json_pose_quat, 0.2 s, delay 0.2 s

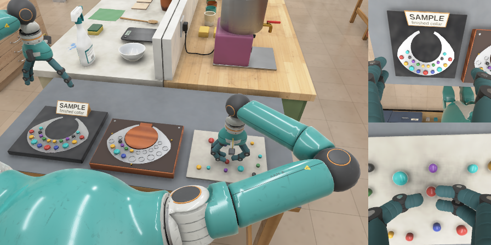R 427 -324 27, 0 1 -100, -3 100 1, 16, tips 0 -18 130, 12 16 131, -12 16 131. L 500 304 231, 0 0 -100, 0 -100 0, 126, tips 0 75 145, 12 -74 147, -12 -74 147. Base. Camera -206 -265 757, 73 11 -67, 15 -99 0
{"right": {"position": [0.427, -0.324, 0.027], "rotation": [0.001, 0.015, -1.000, -0.004], "gripper": 0.016, "thumb": [0.000, -0.018, 0.130], "index": [0.012, 0.016, 0.131], "middle": [-0.012, 0.016, 0.131]}, "left": {"position": [0.500, 0.304, 0.231], "rotation": [0.000, 1.000, 0.000, 0.000], "gripper": 0.126, "thumb": [0.000, 0.075, 0.145], "index": [0.012, -0.074, 0.147], "middle": [-0.012, -0.074, 0.147]}, "base": [0.000, 0.000, 0.000]}

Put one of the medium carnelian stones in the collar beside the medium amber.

{"right": {"position": [0.427, -0.322, 0.009], "gripper": 0.017, "index": [0.012, 0.015, 0.130]}}
